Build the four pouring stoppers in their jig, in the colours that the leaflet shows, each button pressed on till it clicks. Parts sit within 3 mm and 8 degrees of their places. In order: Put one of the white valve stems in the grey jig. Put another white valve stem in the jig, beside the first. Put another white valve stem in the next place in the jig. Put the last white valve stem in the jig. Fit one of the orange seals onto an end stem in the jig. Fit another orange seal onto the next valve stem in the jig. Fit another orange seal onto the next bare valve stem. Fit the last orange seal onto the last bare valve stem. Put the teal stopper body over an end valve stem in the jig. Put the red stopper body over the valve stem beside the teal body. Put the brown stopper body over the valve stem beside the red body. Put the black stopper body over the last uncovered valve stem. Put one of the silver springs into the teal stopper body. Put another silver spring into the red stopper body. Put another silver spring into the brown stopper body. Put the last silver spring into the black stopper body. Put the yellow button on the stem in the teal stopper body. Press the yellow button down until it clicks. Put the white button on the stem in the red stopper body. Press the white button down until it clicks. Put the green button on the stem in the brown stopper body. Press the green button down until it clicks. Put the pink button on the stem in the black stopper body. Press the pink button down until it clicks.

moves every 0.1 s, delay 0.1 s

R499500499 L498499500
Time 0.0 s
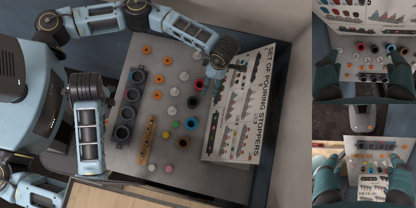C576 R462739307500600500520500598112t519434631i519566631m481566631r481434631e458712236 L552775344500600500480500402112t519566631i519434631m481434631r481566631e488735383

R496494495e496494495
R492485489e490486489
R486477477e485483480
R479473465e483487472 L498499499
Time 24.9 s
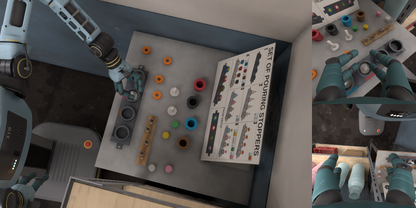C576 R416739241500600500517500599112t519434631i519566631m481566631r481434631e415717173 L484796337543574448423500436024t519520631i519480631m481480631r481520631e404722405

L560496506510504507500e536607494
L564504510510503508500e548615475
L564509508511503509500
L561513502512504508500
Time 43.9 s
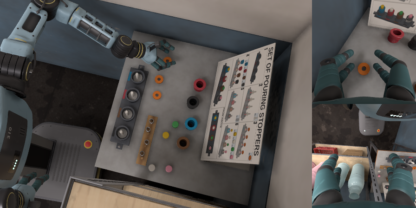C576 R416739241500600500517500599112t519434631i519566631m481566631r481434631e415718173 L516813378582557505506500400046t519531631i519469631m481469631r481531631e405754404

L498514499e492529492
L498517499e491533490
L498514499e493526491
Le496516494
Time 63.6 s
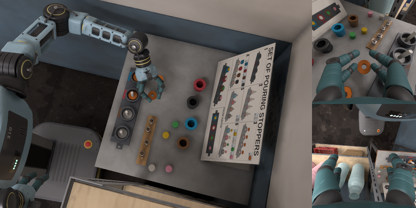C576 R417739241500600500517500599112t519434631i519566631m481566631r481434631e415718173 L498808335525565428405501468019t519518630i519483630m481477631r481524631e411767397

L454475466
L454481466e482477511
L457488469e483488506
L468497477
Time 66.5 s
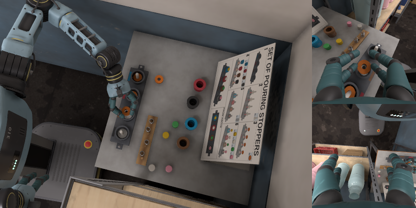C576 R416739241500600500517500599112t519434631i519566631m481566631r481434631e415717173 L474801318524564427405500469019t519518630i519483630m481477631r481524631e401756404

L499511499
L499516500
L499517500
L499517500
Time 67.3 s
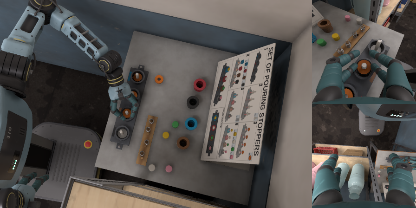C576 R417739241500600500517500599112t519434631i519566631m481566631r481434631e415717173 L474810318524564427405500469019t519518630i519483630m481477631r481525631e401759403

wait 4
L500499501
hold
hold
L499500500
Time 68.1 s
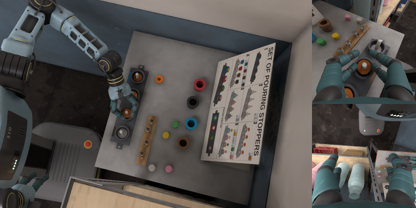C576 R416739241500600500517500599112t519434631i519566631m481566631r481434631e415717173 L475810318524564427405500469019t519518630i519483630m481477631r481525631e401759403

hold
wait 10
Lt500502500i500497500m500502499r500498499
Lt500508501i500491501m500497500r500502500
Lt500512501i500487501m500493500r500506500
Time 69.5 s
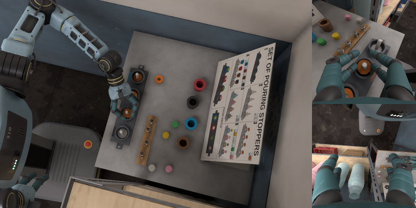C576 R416739241500600500517500599112t519434631i519566631m481566631r481434631e415717173 L475810318524564427405500469024t519521630i519481630m481476631r481525631e401759403

Lt500510501i500488501m500493500r500506500
hold
hold
hold
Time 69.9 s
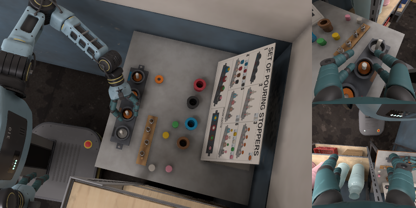C576 R416739241500600500517500599112t519434631i519566631m481566631r481434631e415717173 L475810318524564427405500469046t519531631i519469631m481469631r481531631e401759403

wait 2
L499489500
L499478500500499500500
L502468504500496500500
L507465510501491501500
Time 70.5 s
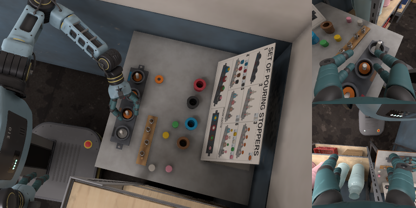C576 R417739241500600500517500599112t519434631i519566631m481566631r481434631e415717173 L475804318525564428406500467046t519531631i519469631m481469631r481531631e401756404

L519474524501485501500
L530487537502481502500
L537502546502479502500
L540512548503478502500
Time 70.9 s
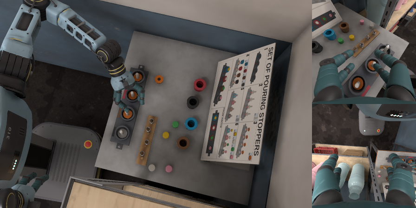C576 R416739241500600500517500599112t519434631i519566631m481566631r481434631e415717173 L484798329537566435414499449046t519531631i519469631m481469631r481531631e398755405

L540518549503478501500
L539521548503477501500e513486502
L538523547503478501500
L536523544503479501500e521480501
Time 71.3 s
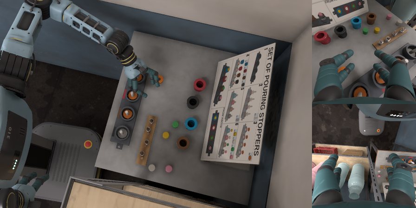C576 R416739241500600500517500599112t519434631i519566631m481566631r481434631e415718173 L499805346551569448430498429046t519531631i519469631m481469631r481531631e402752405

L528521536503482501500
L519518526502486500500
L510514514502492500500
L503510506
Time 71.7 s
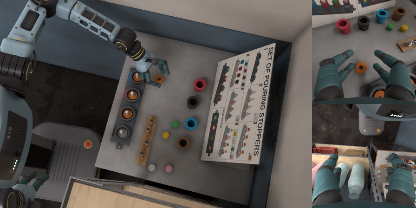C576 R417739241500600500517500599112t519434631i519566631m481566631r481434631e415717173 L507812356558570459443499418046t519531631i519469631m481469631r481531631e406751404

L500506502
L499502500
hold
hold
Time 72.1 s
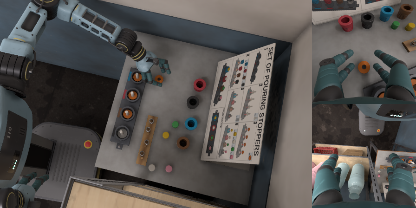C576 R417739241500600500517500599112t519434631i519566631m481566631r481434631e415717173 L508814356558571460444500417046t519531631i519469631m481469631r481531631e406753404

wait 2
L499506499
L499513499
L499516499
L498513499
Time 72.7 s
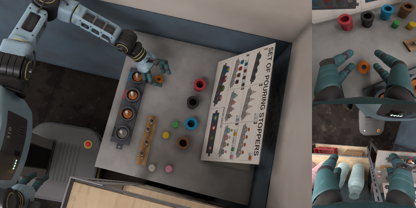C576 R416739241500600500517500599112t519434631i519566631m481566631r481434631e415717173 L508816356558571460444500417046t519531631i519469631m481469631r481531631e406756403

L498508499
hold
hold
hold
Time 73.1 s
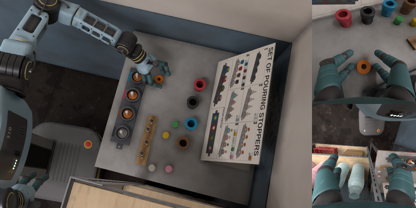C576 R416739241500600500517500599112t519434631i519566631m481566631r481434631e415717173 L507819356559571460444500417046t519531631i519469631m481469631r481531631e406758402

Lr500500501
Lt500494500i500506500m500505501r500495501
L499500500t500488500i500512500m500512500r500489500
L499500500t500488500i500512500m500512500r500488500
Lt500494500i500505500m500508500r500489500
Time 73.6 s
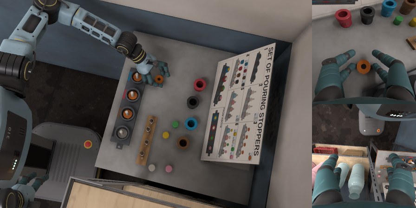C576 R416739241500600500517500599112t519434631i519566631m481566631r481434631e415718173 L507819356558571460444500417027t519521631i519478631m481475631r481524631e406758403

Lt500497500i500504500m500502500r500498500
Lt500498499i500504499m500506498r500495498
L499499500r500495498
L498490499500502500500t500498499
L496480496500504500500
